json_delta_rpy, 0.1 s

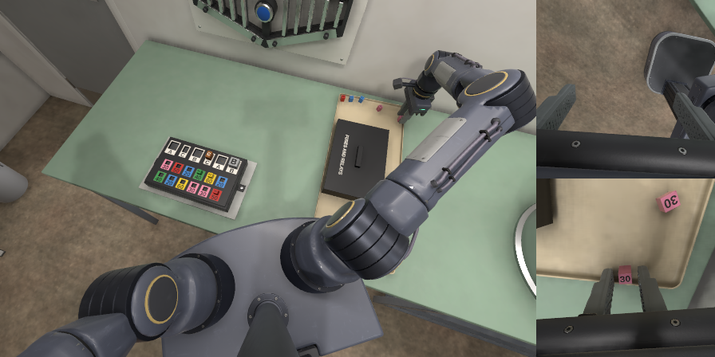R 447 -632 29, 0 0 -100, 95 -32 0, 27. L 171 459 357, 0 0 -100, 10 -99 0, 110. Base. Head -15 66. Camera 29 -16 744, 39 -10 -91, -26 -97 0

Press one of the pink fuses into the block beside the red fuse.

{"right": {"grip": 0.00}}
